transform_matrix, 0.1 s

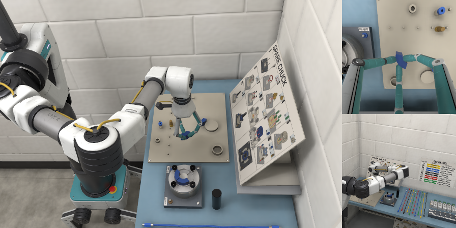R 521 -104 93, 0 0 -100, 50 86 0, 14, tips 0 -12 199, 14 8 199, -10 6 199. Base. Camera 591 -821 1073, -10 64 -76, 99 5 -9
matrix: -0.864 0.504 0.003 0.521 0.504 0.864 0.001 -0.104 -0.002 0.002 -1.000 0.093; gripper: 0.014; thumb: 0.000 -0.012 0.199; index: 0.014 0.008 0.199; middle: -0.010 0.006 0.199
base: 0.000 0.000 0.000

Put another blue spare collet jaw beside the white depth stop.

matrix: -0.979 0.204 0.001 0.526 0.204 0.979 0.003 -0.145 -0.001 0.003 -1.000 0.104; gripper: 0.000; thumb: 0.000 -0.007 0.197; index: 0.004 0.002 0.195; middle: 0.000 0.004 0.196
